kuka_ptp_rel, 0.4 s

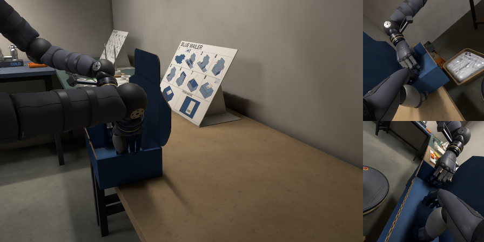R joints 4 39 -18 94 74 -71 -70, 412 -246 817, 1 1 -100, 19 98 1, 64, tips 16 5 124, 21 84 125, 4 85 125, -13 86 121, -28 88 109. L joints 37 16 -68 82 -109 50 133, 421 -87 828, 0 -14 -99, 4 99 -14, 10, tips 16 -45 121, 21 -69 124, 4 -70 124, -13 -71 120, -28 -74 109. Torso joints 802. Base. Camera 249 -892 1170, 43 84 -34, 89 -45 1

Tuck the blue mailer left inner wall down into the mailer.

R: PTP_REL {A1 0.02, A2 -0.01, A3 0.01, A4 -0.11, A5 0.06, A6 -0.01, A7 -0.10}
R: GRIP(61.1)
L: PTP_REL {A1 0.03, A2 -0.07, A3 -0.03, A4 -0.10, A5 -0.01, A6 0.00, A7 0.00}
L: GRIP(0.0)
L: SET_thumb({thumb_x -0.8, thumb_y -2.4, thumb_z 0.5})
L: SET_index({index_x -0.1, index_y 3.5, index_z -0.9})
L: SET_middle({middle_x -0.3, middle_y 3.1, middle_z -0.2})
L: SET_ring({ring_x -0.1, ring_y 5.2, ring_z 0.4})
L: SET_little({little_x 0.1, little_y 3.9, little_z 0.0})
